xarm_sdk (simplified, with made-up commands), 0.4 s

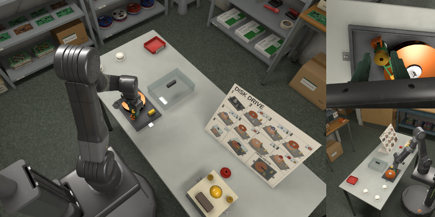R 352 186 79, 0 0 -100, -17 99 0, 34. Base. Camera 81 -389 1100, 33 41 -85, 79 -62 1
arm.set_servo_cartesian([351.7, 185.6, 78.7, 179.9, -0.1, -170.3])
arm.set_gripper_position(266)
base.move(0.0, 0.0, 0.0)

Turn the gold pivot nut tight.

arm.set_servo_cartesian([351.3, 185.8, 77.9, 180.0, -0.1, -192.8])
arm.set_gripper_position(96)
base.move(-0.1, 0.1, 0.0)
